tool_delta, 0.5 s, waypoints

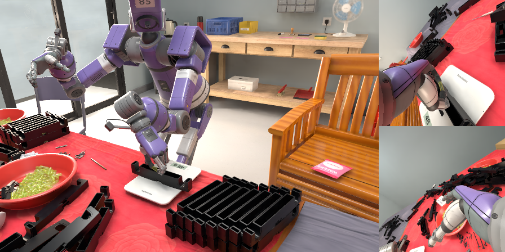R -498 234 1041, 63 38 -68, -75 9 -65, 96, tips 15 -12 123, 21 106 124, 4 106 125, -13 107 122. L -118 493 794, 10 99 11, -65 -1 76, 14, tips 18 -27 106, 18 -67 108, 6 -44 66, -10 -42 59. Camera 557, -1 40 92, 100 3 0

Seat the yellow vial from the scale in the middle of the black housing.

R500500500 L482507505497494467496t500498499i500503499m500500500r500500500
